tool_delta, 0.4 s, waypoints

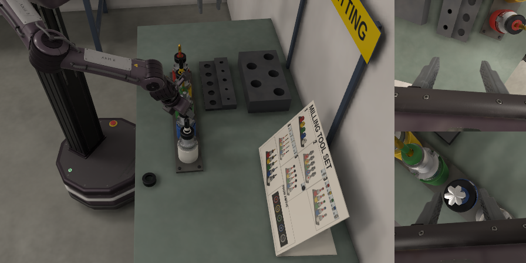R -56 1018 927, 29 89 36, 77 0 -64, 58. L 41 858 1329, 0 100 0, -94 0 -33, 65. Base. Camera 1174, -1 78 63, 100 1 0

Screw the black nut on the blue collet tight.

R502502501520500463480 L499499501500500500500 B500500500
